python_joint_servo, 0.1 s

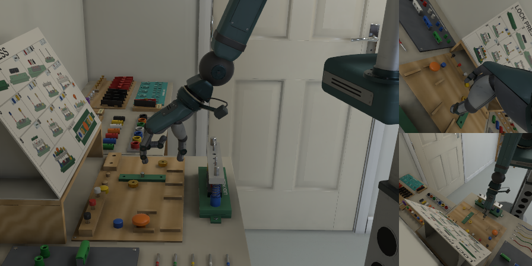R joints -79 50 107 -16 -12, 160 564 118, 13 2 -99, 2 100 2, 45, tips 15 4 124, 15 85 125, 6 44 74. Torso joints 770. Base. Camera -768 759 558, 89 -27 -37, -28 -96 3
arm.servo_j([-1.381, 0.876, 1.874, -0.285, -0.208])
arm.gripper.move(0.045)
arm.move_thumb(0.015, 0.004, 0.124)
arm.move_index(0.015, 0.085, 0.125)
arm.move_middle(0.006, 0.044, 0.074)
torso.move(0.770)
base.move(0.000, 0.000, 0.000)

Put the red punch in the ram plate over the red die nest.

arm.servo_j([-1.398, 0.902, 1.791, -0.233, -0.248])
arm.gripper.move(0.028)
arm.move_thumb(0.015, 0.016, 0.124)
arm.move_index(0.015, 0.072, 0.125)
arm.move_middle(0.006, 0.043, 0.075)
